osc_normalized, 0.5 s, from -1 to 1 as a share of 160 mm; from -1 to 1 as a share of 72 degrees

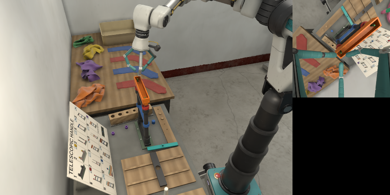R 578 -254 369, 13 6 -99, 87 47 14, 30, tips 0 -21 168, 19 11 168, -18 10 168. Base. Camera 610 594 951, -6 -76 -65, -100 10 -2

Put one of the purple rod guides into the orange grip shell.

[-0.001, 0.002, 0.057, 0.000, 0.000, 0.000, 0.65, 0.000, 0.000, 0.000, 0.000, 0.000, 0.000, 0.000, 0.000, 0.000, 0.000, 0.000, 0.000]
